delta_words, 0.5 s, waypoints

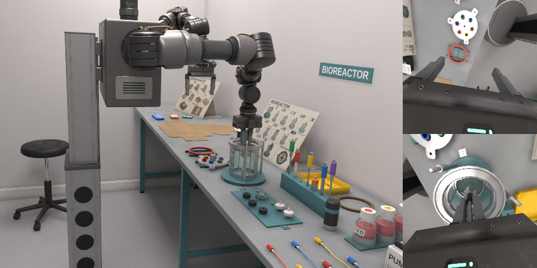R 200 404 1500, 1 100 1, 94 -1 33, 15. L 4 229 1717, 0 100 0, -92 0 -40, 110. Base. Camera 552, 1 24 97, 100 -5 0

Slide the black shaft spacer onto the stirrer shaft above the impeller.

R left 1 down 7 near 1 tipaway 0 close 7 L right 1 B500500500
